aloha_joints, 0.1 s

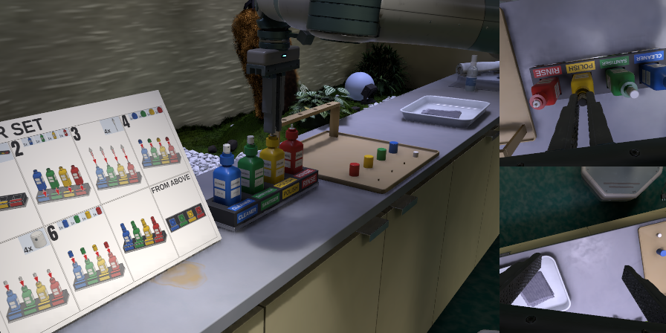R joints 116 52 -91 120 -67 99 -103, 480 -260 310, 0 0 -100, 14 99 0, 128. L joints 117 77 -116 108 -84 88 -136, 501 511 162, 0 0 -100, -25 97 0, 13. Torso joints 617. Base. Camera -354 1265 458, 74 -60 -32, -63 -78 1
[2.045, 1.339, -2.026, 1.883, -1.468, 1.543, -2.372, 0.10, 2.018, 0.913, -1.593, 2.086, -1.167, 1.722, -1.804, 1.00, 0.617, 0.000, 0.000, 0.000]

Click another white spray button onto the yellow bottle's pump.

[2.039, 1.339, -2.028, 1.883, -1.470, 1.536, -2.372, 0.00, 2.018, 0.911, -1.593, 2.084, -1.167, 1.722, -1.805, 1.00, 0.617, 0.000, 0.000, 0.000]
